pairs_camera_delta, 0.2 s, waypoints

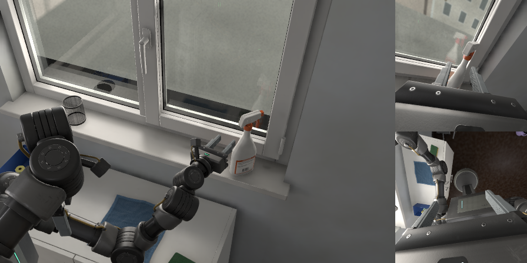R -260 150 834, -3 73 68, 7 68 -73, 110. L 90 33 1334, 56 -53 63, 82 29 -48, 44. Camera 2242, 3 -73 -68

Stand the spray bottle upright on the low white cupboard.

R: position x=+0 y=+0 z=-1 | L: position x=+21 y=+2 z=+13 rotation rx=-3.6 ry=-3.0 rz=+14.3
